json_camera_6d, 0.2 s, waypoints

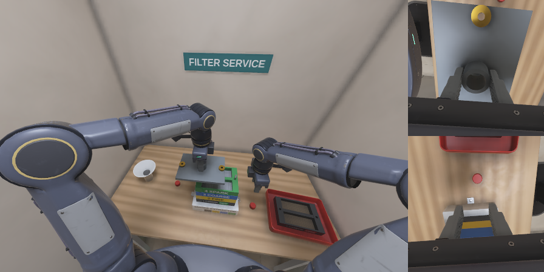R 229 217 601, 9 76 64, -12 65 -75, 39. L -9 113 552, 0 77 64, 12 -64 76, 39. Base. Camera 1539, 0 -76 -65
{"right": {"position": [0.229, 0.217, 0.601], "rotation": [0.989, 0.011, -0.145, -0.118, 0.647, -0.753], "gripper": 0.039}, "left": {"position": [-0.009, 0.113, 0.552], "rotation": [-0.993, -0.076, 0.090, 0.118, -0.638, 0.761], "gripper": 0.039}, "base": [0.000, 0.000, 0.000]}

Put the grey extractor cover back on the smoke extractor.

{"right": {"position": [0.247, 0.254, 0.627], "rotation": [0.992, 0.037, -0.121, -0.117, 0.643, -0.757], "gripper": 0.039}, "left": {"position": [0.024, 0.117, 0.564], "rotation": [-0.993, -0.075, 0.091, 0.118, -0.640, 0.759], "gripper": 0.030}, "base": [0.000, 0.000, 0.000]}
